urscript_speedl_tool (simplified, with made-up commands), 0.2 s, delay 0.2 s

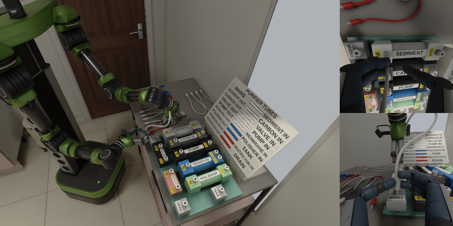R -112 785 663, 91 -8 41, 41 -7 -91, 4, tips 0 -9 125, 12 11 131, -12 13 132. L 31 779 714, 13 99 3, 95 -14 27, 23, tips 0 20 130, 12 -19 131, -12 -20 131. Base. Camera 1757, 1 70 72, 100 -1 0

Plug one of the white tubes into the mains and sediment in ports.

right: speedl(in_tool([0.000, 0.000, 0.000, 0.00, 0.00, 0.00]), a=5)
right: rq_move(255)
right: set_thumb([0.000, 0.000, 0.000])
right: set_index([0.000, 0.000, 0.000])
right: set_middle([0.000, 0.000, 0.000])
left: speedl(in_tool([0.000, -0.004, 0.020, 0.00, 0.00, 0.00]), a=5)
left: rq_move(210)
left: set_thumb([0.000, 0.000, 0.000])
left: set_index([0.000, 0.000, 0.000])
left: set_middle([0.000, 0.000, 0.000])
set_base([0.000, 0.000, 0.00])
